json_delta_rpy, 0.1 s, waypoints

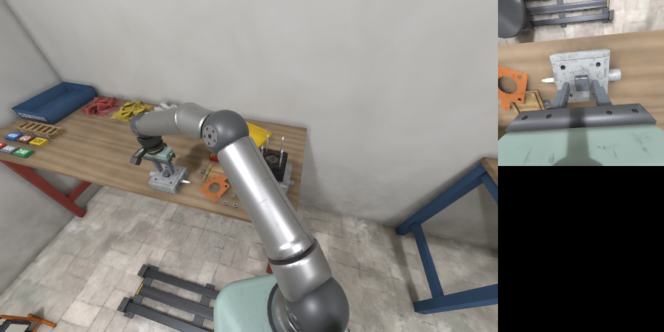R 575 384 74, 1 0 -100, 42 91 0, 44. Head -10 48. Camera 10 137 679, 65 -11 -75, -17 -99 0

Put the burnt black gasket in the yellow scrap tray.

{"arm": {"position": {"x": -2.0, "y": -5.8, "z": 15.0}, "rotation": {"roll": 0.0, "pitch": 0.4, "yaw": 0.0}, "grip": 0.33}, "head": {"pan": -0.1, "tilt": 0.0}}
